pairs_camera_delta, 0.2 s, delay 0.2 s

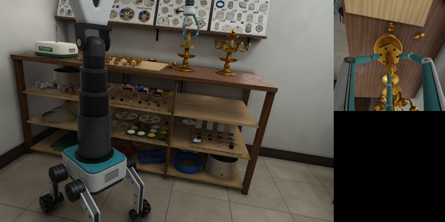R 153 -516 1480, 1 92 38, 52 -33 79, 65, tips 0 -39 200, 34 20 200, -34 20 199. Base. Camera 1016, 10 -94 -33

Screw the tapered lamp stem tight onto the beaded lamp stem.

position x=+0 y=+8 z=+4 rotation rx=-3.1 ry=-2.3 rz=+5.9 grip=-1 thumb thumb_x=+0 thumb_y=+0 thumb_z=-1 index index_x=+0 index_y=+0 index_z=+0 middle middle_x=+0 middle_y=+0 middle_z=+0 | base forward=+0 left=+0 turn_left=+0.0
